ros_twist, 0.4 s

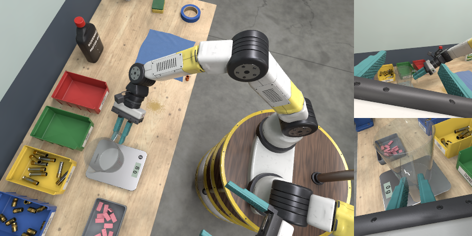R 714 102 135, 17 80 -58, 98 -21 0, 22. L 358 243 430, 94 -32 -7, -33 -92 -22, 110. Camera 478 246 923, 5 -34 -94, -96 -27 5

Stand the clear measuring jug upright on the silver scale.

right_twist: {linear: {x: 0.002, y: 0.015, z: -0.018}, angular: {x: 0.00, y: 0.02, z: 0.02}}
right_gripper: {position: 0.000}
left_twist: {linear: {x: -0.001, y: 0.000, z: 0.000}, angular: {x: 0.00, y: 0.00, z: 0.00}}
left_gripper: {position: 0.110}
